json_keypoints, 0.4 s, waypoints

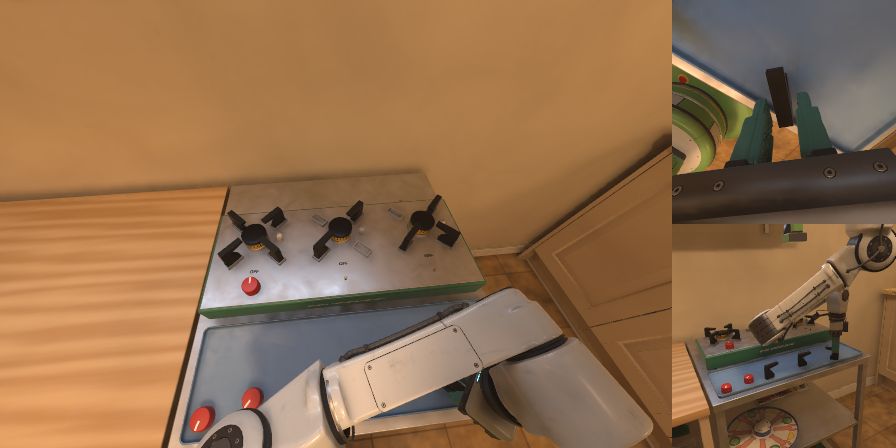R 549 -13 835, 0 0 -100, 88 -48 0, 27. Base. Head 10 54. Camera 514 208 1328, 58 10 -81, 17 -98 0
{"arm": {"points": [549.2, -12.5, 955.3, 528.4, -1.5, 835.3, 569.4, -23.7, 835.3]}, "base": [0.0, 0.0, 0.000], "head": [0.175, 0.941]}

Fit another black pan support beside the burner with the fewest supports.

{"arm": {"points": [549.1, -12.4, 943.3, 528.4, -1.6, 823.3, 569.4, -23.7, 823.3]}, "base": [0.0, 0.3, 0.000]}
